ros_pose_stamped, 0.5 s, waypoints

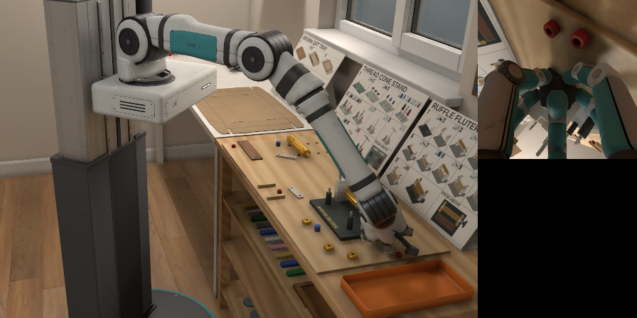R 710 60 52, 4 76 -65, -100 1 -5, 32, tips 0 -24 146, 23 -8 147, 18 21 149, 11 -15 109, -26 -11 149. Base. Camera 839 -1254 792, -35 85 -40, 92 39 3
pose: {position: {x: 0.7098, y: 0.0600, z: 0.0516}, orientation: {x: -0.646, y: 0.640, z: 0.278, w: 0.310}}
gripper: {position: 0.0318}
thumb: {thumb_x: 0.0000, thumb_y: -0.0245, thumb_z: 0.1462}
index: {index_x: 0.0230, index_y: -0.0076, index_z: 0.1466}
middle: {middle_x: 0.0182, middle_y: 0.0215, middle_z: 0.1491}
ring: {ring_x: 0.0111, ring_y: -0.0154, ring_z: 0.1088}
little: {little_x: -0.0264, little_y: -0.0112, little_z: 0.1492}
base: {forward: 0.0000, left: 0.0000, turn_left: 0.000}

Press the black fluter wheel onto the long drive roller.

pose: {position: {x: 0.7027, y: 0.0689, z: 0.0517}, orientation: {x: -0.646, y: 0.639, z: 0.279, w: 0.310}}
gripper: {position: 0.0172}
thumb: {thumb_x: 0.0000, thumb_y: -0.0246, thumb_z: 0.1463}
index: {index_x: 0.0231, index_y: -0.0077, index_z: 0.1465}
middle: {middle_x: 0.0111, middle_y: 0.0156, middle_z: 0.1462}
ring: {ring_x: 0.0111, ring_y: -0.0158, ring_z: 0.1091}
little: {little_x: -0.0199, little_y: -0.0061, little_z: 0.1463}
base: {forward: 0.0001, left: -0.0001, turn_left: 0.000}
